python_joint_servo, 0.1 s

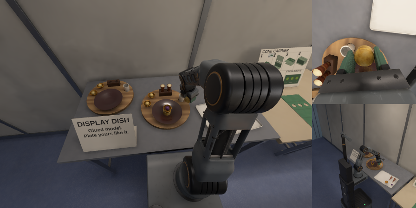R joints 4 13 118 -24 42 -104, 470 -79 118, 15 -29 -95, -89 -46 0, 49. Torso joints 509. Base. Head -4 52. Camera 15 161 650, 61 -5 -79, -8 -100 0
arm.servo_j([0.065, 0.227, 2.059, -0.427, 0.730, -1.808])
arm.gripper.move(0.049)
torso.move(0.509)
base.move(0.000, 0.000, 0.000)
head.move(-0.077, 0.906)

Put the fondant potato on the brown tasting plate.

arm.servo_j([-0.063, 0.249, 2.015, -0.422, 0.761, -1.785])
arm.gripper.move(0.047)
